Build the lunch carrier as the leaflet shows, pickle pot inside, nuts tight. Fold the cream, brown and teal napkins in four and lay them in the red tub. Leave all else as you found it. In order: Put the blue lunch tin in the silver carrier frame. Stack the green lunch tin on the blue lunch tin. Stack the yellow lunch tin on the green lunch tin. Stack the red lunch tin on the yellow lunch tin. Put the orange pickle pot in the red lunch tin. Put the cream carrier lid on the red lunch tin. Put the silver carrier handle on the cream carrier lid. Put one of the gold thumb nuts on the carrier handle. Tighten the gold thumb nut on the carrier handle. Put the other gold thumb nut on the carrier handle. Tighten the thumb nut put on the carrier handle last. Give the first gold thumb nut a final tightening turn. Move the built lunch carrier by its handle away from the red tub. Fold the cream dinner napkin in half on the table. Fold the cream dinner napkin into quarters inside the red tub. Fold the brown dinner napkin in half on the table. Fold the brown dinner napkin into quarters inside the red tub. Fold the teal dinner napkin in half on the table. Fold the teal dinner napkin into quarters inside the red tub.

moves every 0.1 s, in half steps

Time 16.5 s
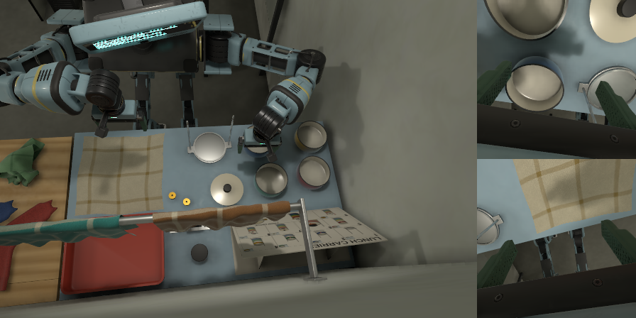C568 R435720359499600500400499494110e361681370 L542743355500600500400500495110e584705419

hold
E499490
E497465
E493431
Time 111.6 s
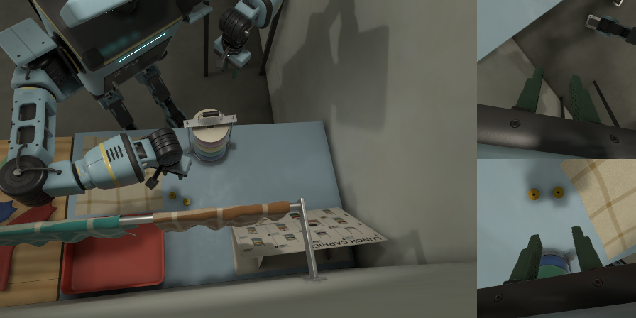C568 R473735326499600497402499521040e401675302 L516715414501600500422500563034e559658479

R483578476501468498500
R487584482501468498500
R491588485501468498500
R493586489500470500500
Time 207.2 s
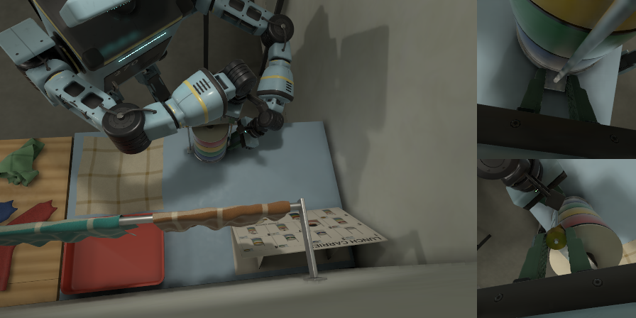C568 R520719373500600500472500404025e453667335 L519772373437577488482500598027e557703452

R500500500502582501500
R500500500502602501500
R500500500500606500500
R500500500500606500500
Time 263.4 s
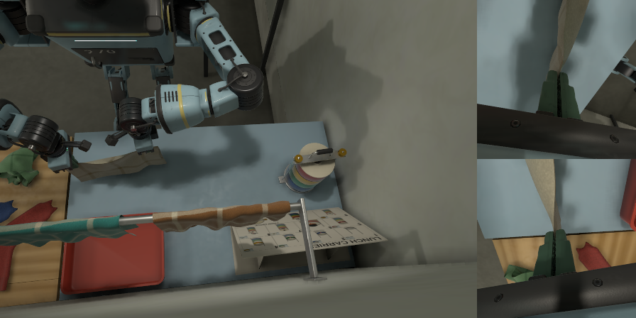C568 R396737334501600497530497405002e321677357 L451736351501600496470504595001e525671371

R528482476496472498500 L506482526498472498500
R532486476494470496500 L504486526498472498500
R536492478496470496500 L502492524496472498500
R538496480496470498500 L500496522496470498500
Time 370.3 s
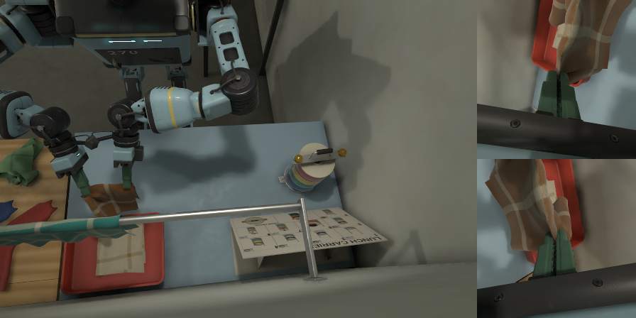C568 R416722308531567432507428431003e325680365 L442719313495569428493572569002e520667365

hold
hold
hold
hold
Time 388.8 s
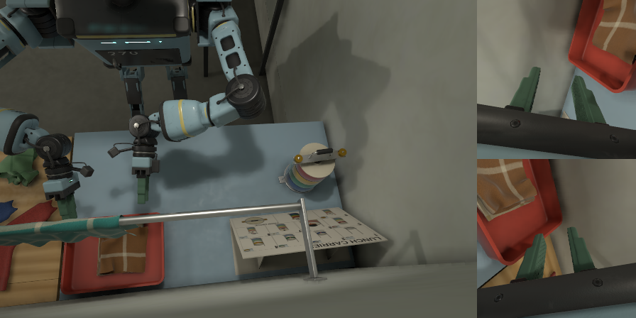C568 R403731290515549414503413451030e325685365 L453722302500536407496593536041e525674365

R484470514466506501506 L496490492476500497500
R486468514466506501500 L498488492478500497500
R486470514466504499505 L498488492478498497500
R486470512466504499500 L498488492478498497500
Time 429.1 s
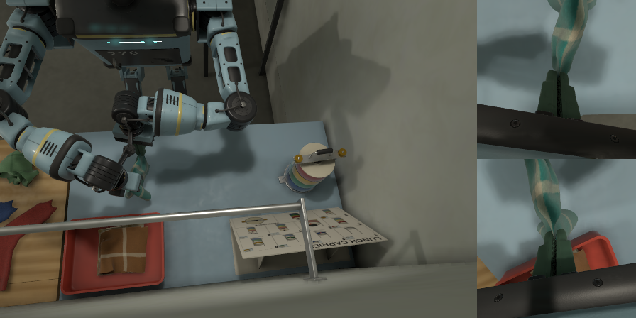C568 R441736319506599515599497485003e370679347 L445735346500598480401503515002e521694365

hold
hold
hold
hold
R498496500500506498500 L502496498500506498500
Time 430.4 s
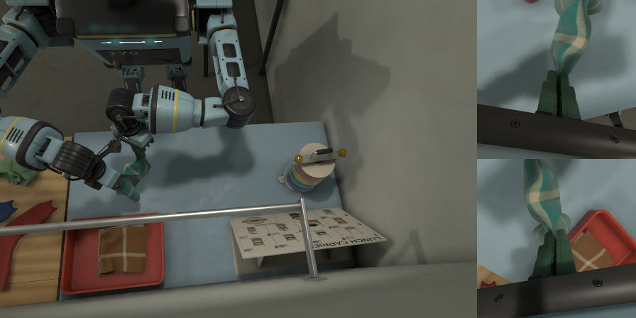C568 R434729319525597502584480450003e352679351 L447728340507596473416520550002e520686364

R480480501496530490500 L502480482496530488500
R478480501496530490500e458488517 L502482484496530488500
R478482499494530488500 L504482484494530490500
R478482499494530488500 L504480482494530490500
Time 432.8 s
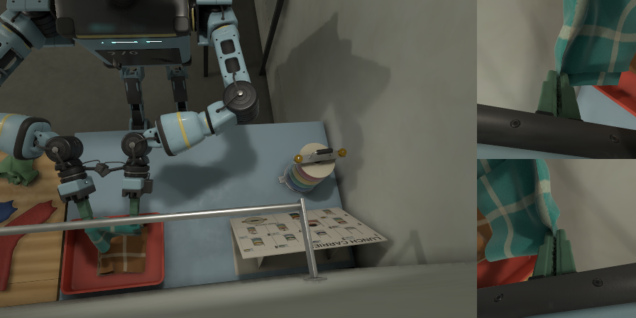C568 R423719282531540414504409459003e334689359 L450718284497541409497591541002e523680365

R504512418e533506481 L504516416e470514493
R504516422502500500500e535498481 L504518422502500500500e466514493
R502520430506500500500e537494481 L504524432508500500500e462514493
R502530444512500500500 L503532446512500502500e464512495
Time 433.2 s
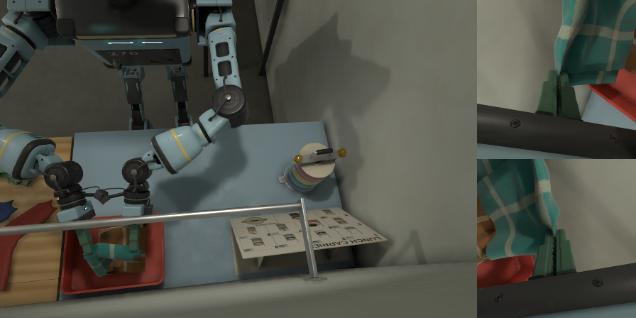C568 R423724266530542414504410457003e342690355 L451723268496543410497590543002e515683363

R501530456516500500500 L501534458516500502500
R503526472516500500500 L501530472516500502500
R502522486514500500500 L500524486514500502500
R500510494 L500512496
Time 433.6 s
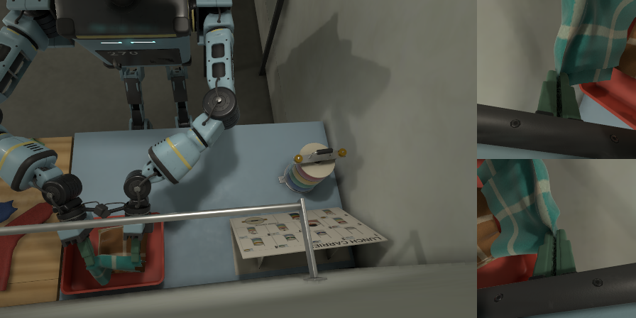C568 R424729261530551419504415448003e348688353 L451728263496552415495585552002e509685362

hold
L498500500502500500500
L500500500
hold
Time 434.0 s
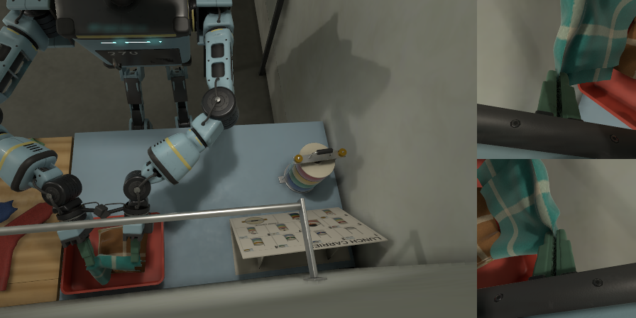C568 R424729261530551419504415448003e348688353 L451728263495553415495585553002e509685362

hold
hold
hold
hold
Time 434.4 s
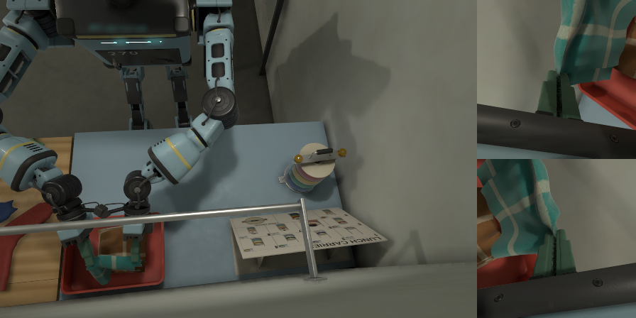C568 R424729261530551419504415448003e348688353 L451728263495553415495585553002e509685362

hold
hold
hold
hold
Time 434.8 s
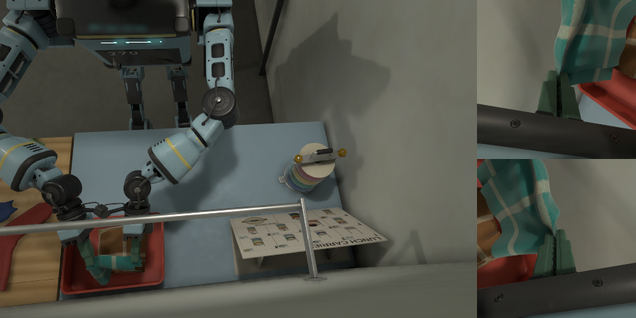C568 R424729261530551419504415448003e348688353 L451728263495553415495585553002e509685362

hold
hold
hold
hold
R502512498 L500512496
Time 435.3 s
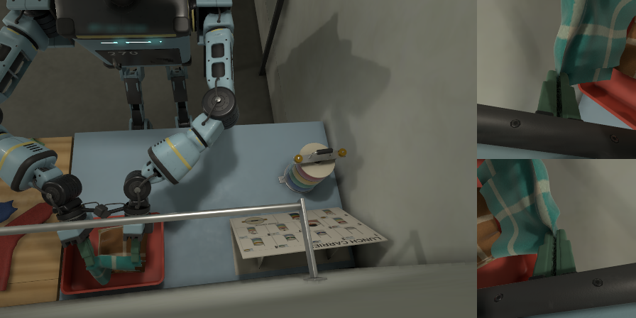C568 R424729261530551419504415448003e348688353 L451728263495553415495585553002e509685362

R502524492 L502522492
R502528482 L502528484
R503526474 L505528476
R503526476502500500500 L503528476
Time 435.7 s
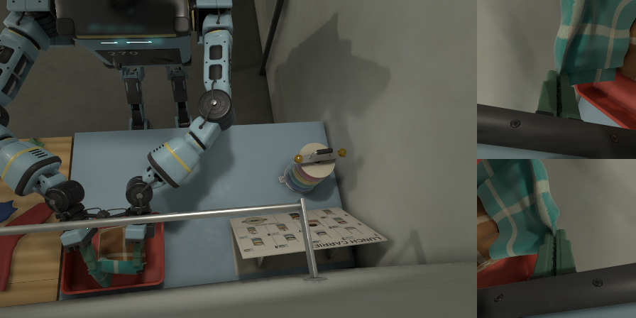C568 R425735257530551420505415448003e351691352 L452734259495553415495585553002e505689362

R501524480 L503524480
R502520490502500500500 L500522490502500500500
R500520500 L500520498
R500512502502500500500 L498512502502500500500
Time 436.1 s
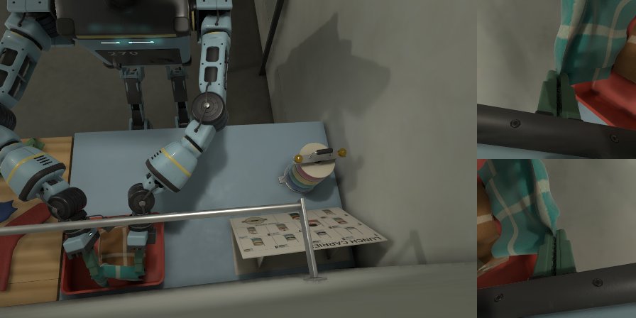C568 R425739255530552420505416446003e355693351 L452739257495553416495584554002e501692363

hold
hold
hold
hold
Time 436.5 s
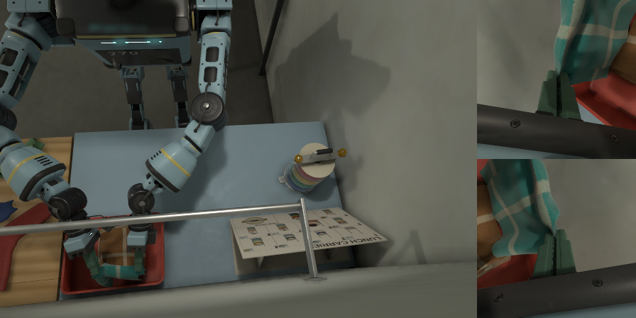C568 R425740255530553421505416446003e355693351 L452739257495554416495584554002e501693363

hold
hold
hold
hold
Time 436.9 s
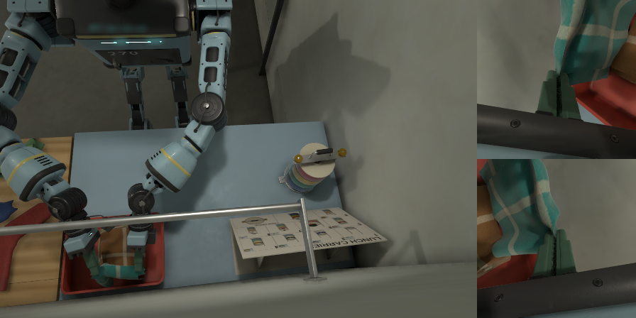C568 R425740255530553421505416446003e355693351 L452739257495554416495584554002e501693363

hold
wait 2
R500500502 L500500502
R500502510502500500500 L500502510502500500500
R497504522504500500500 L499504520504500500500
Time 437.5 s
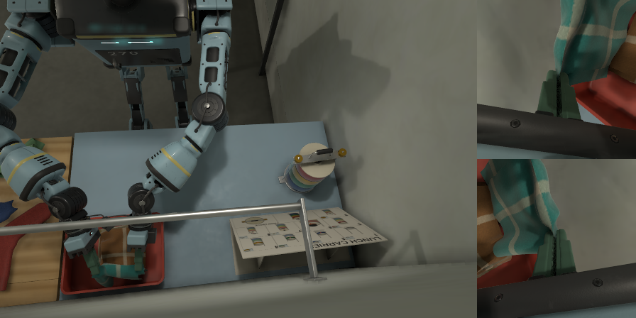C568 R425740256530553421505416445003e354693351 L452739258495554416495584555002e502692363

R497506534506500502500 L499506534508500500500
R497508544510500502500 L499508544510500500500e534486499
R499514548514500500500 L497512550514500502500e532486499
R497520548518500500500 L499518550518500502500e526490501
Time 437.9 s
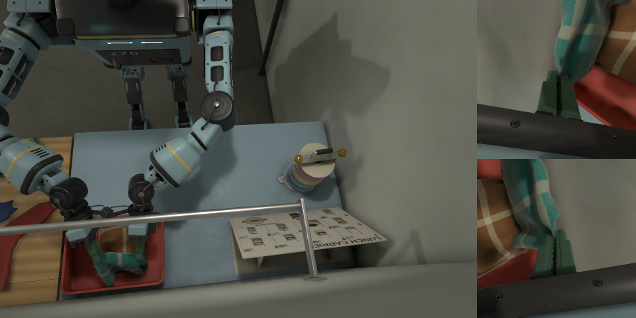C568 R424742265529559425505421440003e349693353 L451741267495560420495579561002e509690363

R499524548522500503500 L497524548522500501500
R499528546524498503500 L497528546524500501500
R499532542524498501500e494486500 L499534542524500503500
R499532538524500501500e500490498 L499534538522500503500
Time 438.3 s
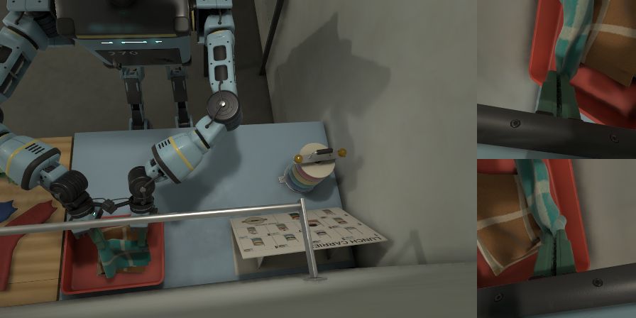C568 R423748275529571436507432427003e347690353 L451747277494573432493568573002e512690363

R499534536522500503500 L497534536522500503500
R499536532520500503500 L497534532522500501500
R499534526518500502500 L499534526520500501500
R499532522516500500500 L497532524516500502500
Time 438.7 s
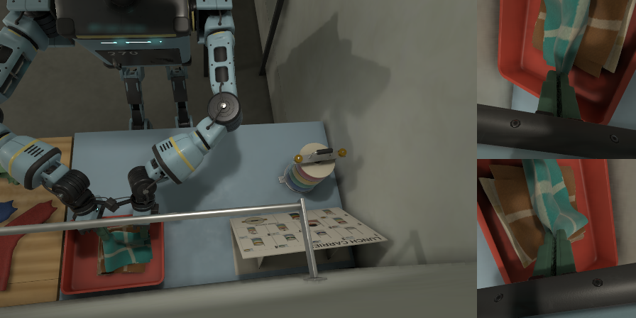C568 R423756282527581448508444418003e347691353 L450755284493582444493556583002e512692363

R500526518514500500500 L500524518512500502500
R500518514510500500500 L500516512508500500500
L500508506
hold
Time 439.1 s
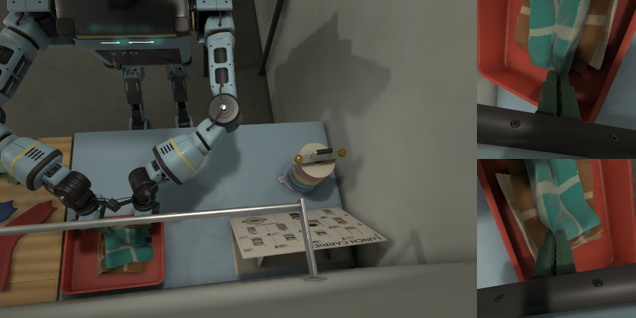C568 R423760285527584454508450414003e348692353 L450759286493586449492550586002e512694364

hold
hold
R500500500
R500492492496500500500 L500492492496500500500
R501476480488500500500 L501476480488500500500
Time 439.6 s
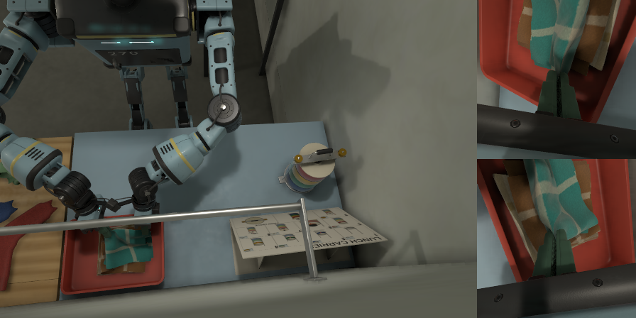C568 R423758283527583452508448415003e348692353 L450758285493585447492552585002e512694364

R501460468480500499500 L501460468480500497500
R501448460474500497500 L503448458474500497500e500474496
R503442454470500497500 L503442452470500497500
R501442452468500497500e500488498 L501442450470500497500
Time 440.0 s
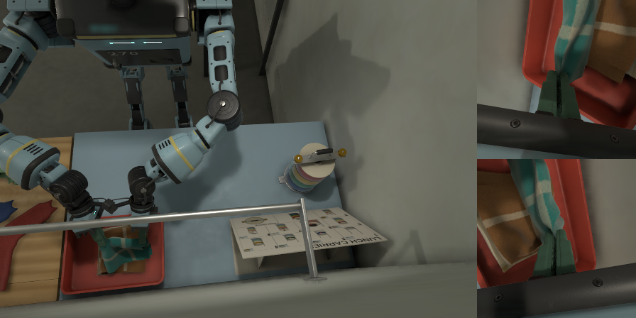C568 R424747274529571436507432427003e347691353 L451746276494573432494568573002e512690363

R501444450470500497500 L501444450470500497500
R501448450472502497500 L503448450470500497500
R503458450474502497500 L503458450474500499500
R503472448478500497500 L503472448480500499500
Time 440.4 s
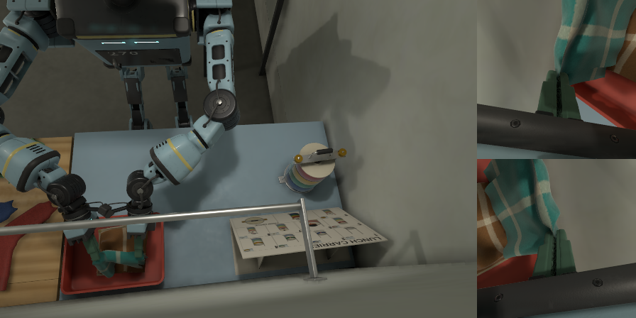C568 R424737263530556423505419442003e348690352 L451736265495558418495581558002e510688362

R501488450484500500500 L503488452486500498500
R501498456490500500500 L503500456490500498500
R501508468 L501510466494500500500
R501518480 L501518480
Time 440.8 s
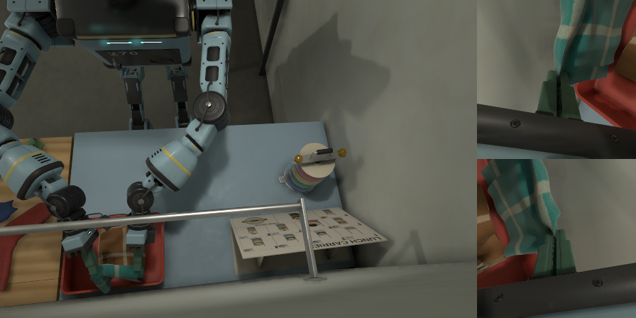C568 R425737255530552420505415447003e353692351 L452736256496553415495585553002e503691362

R498522490 L500520492
R500520498 L500520498
R500514502 L500516502
R500508502
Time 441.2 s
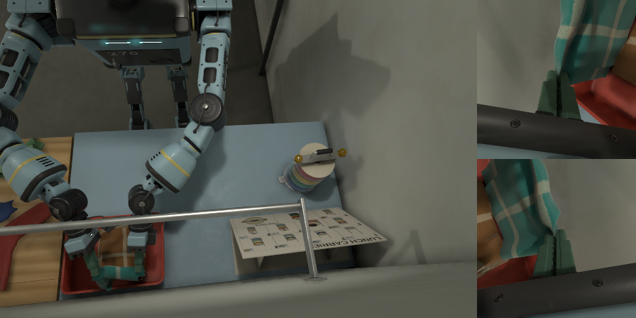C568 R425741254530552420505415447003e355694351 L452740256495552415495585553002e500694363

hold
hold
hold
hold
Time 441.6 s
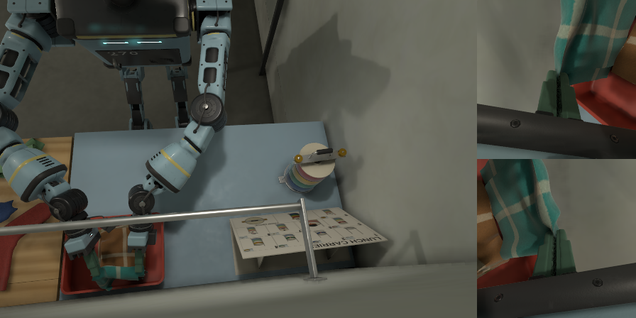C568 R425741254530552420505415447003e355695351 L452740256496552415495585553002e500694363

hold
hold
hold
hold
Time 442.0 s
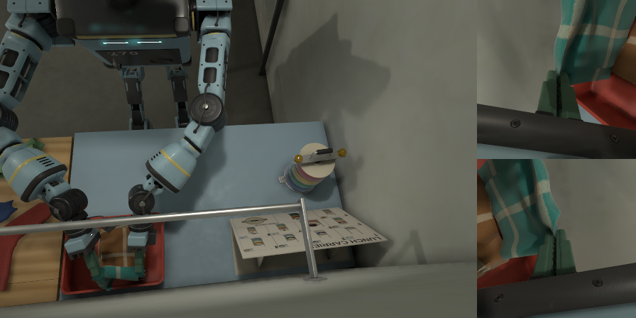C568 R425741254530552420505415447003e355695351 L452740256496552415495585553002e500694363

hold
hold
hold
hold
hold
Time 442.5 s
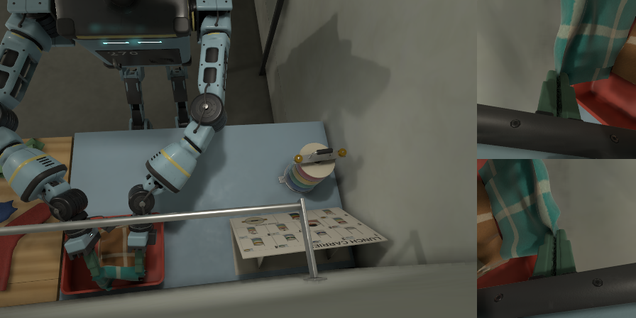C568 R425741254530552420505415447003e355695351 L452740256496552415495585553002e500694363

R500504508 L500506508502500500500
R500510516504500500500 L500510516504500500500
R499516526506500500500 L499516526506500500500e518494498
R497522534510500500500 L497522534510500500500
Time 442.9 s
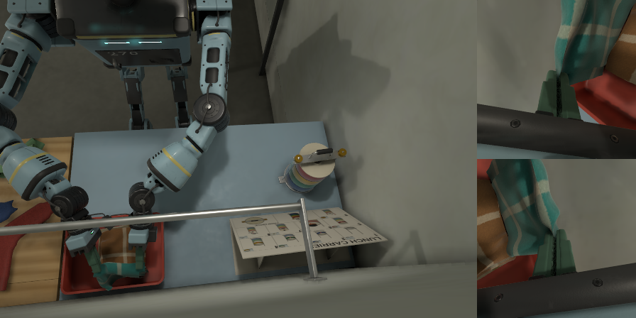C568 R425743257530554421505416445003e353695352 L452742259496555416495583555002e503693363

R497528538514500500500 L497526538512500500500
R499530540516500502500 L497528540516500502500
R499530542518500502500e490490502 L499530542518500502500
R499530540520500501500e490488502 L499530542520500501500
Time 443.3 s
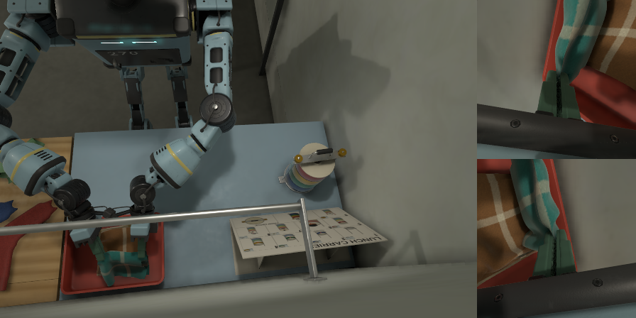C568 R424749266529563428506423436003e350694353 L451748268495564423494577564002e508693363

R499530540520500501500e494490500 L497530540522500501500
R499532540522498503500e494494502 L497530538522500503500
R499530538522498503500e496496502 L497530538520500503500
R499530536520500503500 L499530538520500503500
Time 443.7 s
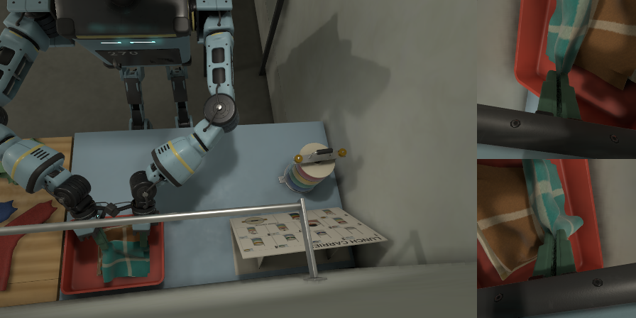C568 R424756275529574439507435425003e349693353 L451755277494575434493566575002e510694363

R499526534518500500500 L499526534518500500500
R497524532516500500500 L497524532516502500500
R497518524512500500500 L497518524512500500500
R500512516510500502500 L500512516510500502500
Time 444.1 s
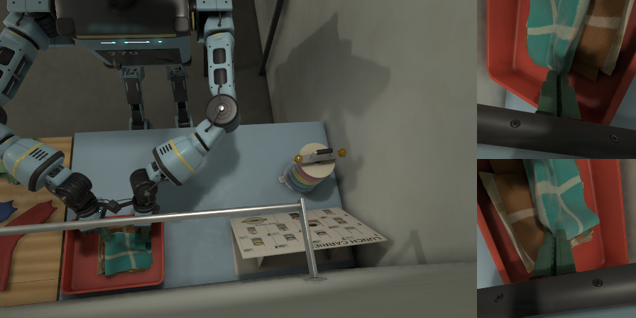C568 R423761281528580447508444418003e348694353 L450760283493582443493556582002e511696364

R500506508 L500506508
hold
hold
R500500500
L500500502
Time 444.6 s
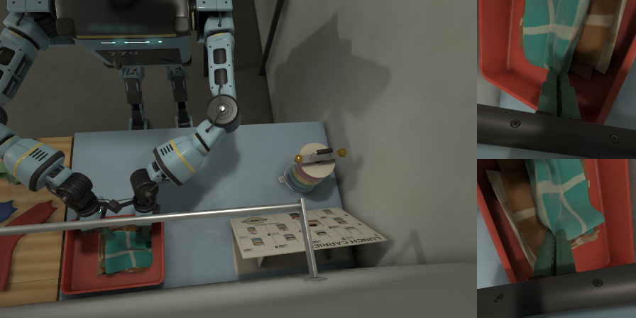C568 R423762282527582449508446416003e348694353 L450761284492583445492554584002e512696364

R500500504502500500500 L500500504502500500500
R500500508504500500500 L500500508
R500500510504500500500 L500500510504500500500
R500500510504500500500 L500500510506500500500
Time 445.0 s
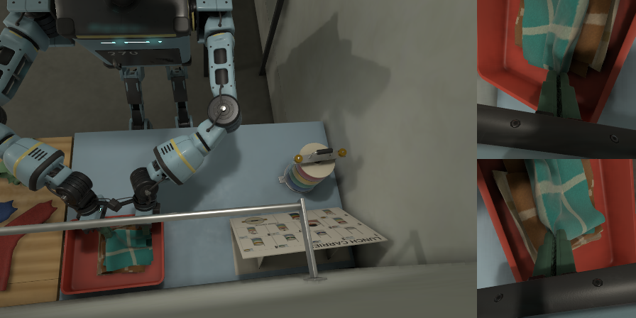C568 R423762284527583451508448415003e348693353 L450761286492585447492552585002e512696364

R500500510504500500500 L500498510506500500500
R500500510504500500500 L500500508504500500500
R500500506504500500500 L500500506
hold
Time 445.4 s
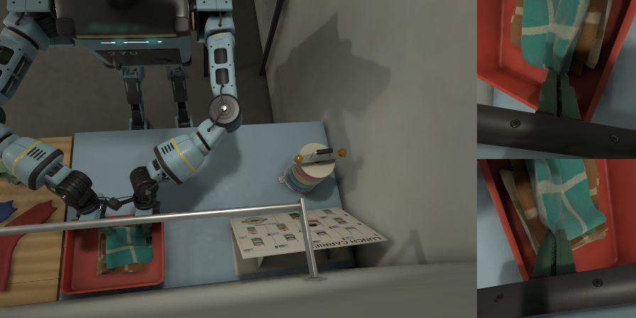C568 R423762286527584454508450414003e347693353 L450761288492586449492550586002e513695364

L500500500
hold
hold
R500500500500500500517 L500500500500500500517
hold
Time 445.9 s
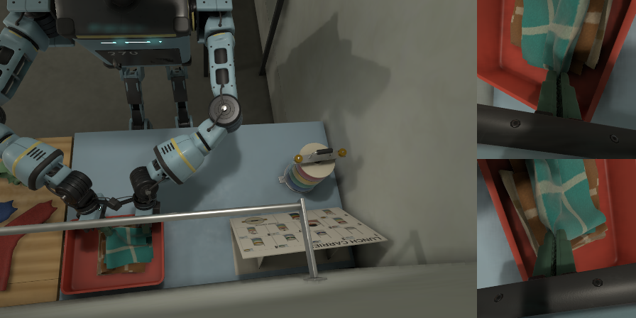C568 R423762286527584454508450414006e347693353 L450761288492586449492550586009e513695364

hold
hold
R500498502
R500492504 L500492504
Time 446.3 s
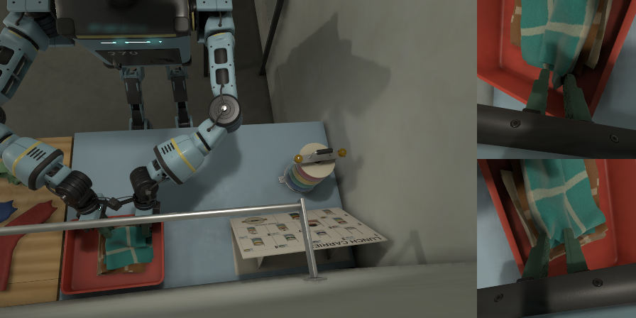C568 R423762286527584454508450414020e347693353 L450761288492586449492550586019e513695364

R500484508 L500482508
R500474512 L500472512e510476496
R498464516498500500500 L500466518
R495456520496500500500e480472505 L501456520496500500500
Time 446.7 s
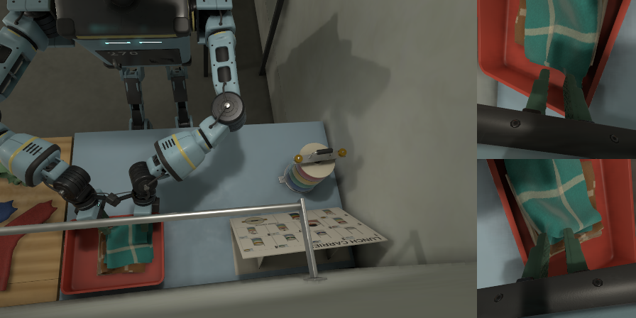C568 R423756288527584453508450414020e345690354 L450755290492586449492550586019e515691364

R491450524492500500500 L505450524492500500500
R487444526486500500500 L511444528488500498500
R481440530482500500500 L515440530482500498500
R471438529480502501500 L525436533478498497500
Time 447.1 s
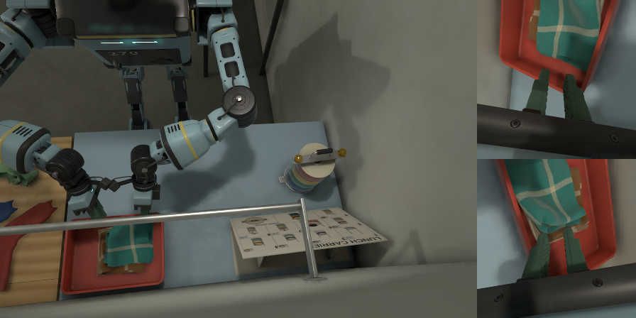C568 R420744294527579445508441419020e337685357 L452743296493581441493558581019e524685365

R461440529478506503500 L535438535478498495500
R455444529476508505500 L543442535476496493500e550466517
R449448527474510507500 L547448533476496493500e547468519
R455458521480508507500 L539456527480496495500
